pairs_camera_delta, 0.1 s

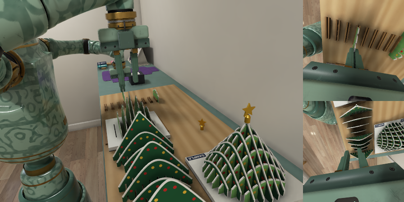R -58 -57 507, 7 92 38, 96 -17 24, 24. L -161 -66 1134, 8 92 37, 96 -17 21, 2. Base. Camera 472, -8 -92 -38

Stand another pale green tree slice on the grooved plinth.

R: position x=+0 y=+0 z=+0 | L: position x=-11 y=+2 z=-44 rotation rx=-0.4 ry=+0.0 rz=+0.2 grip=-2 | base forward=+0 left=+0 turn_left=+0.0
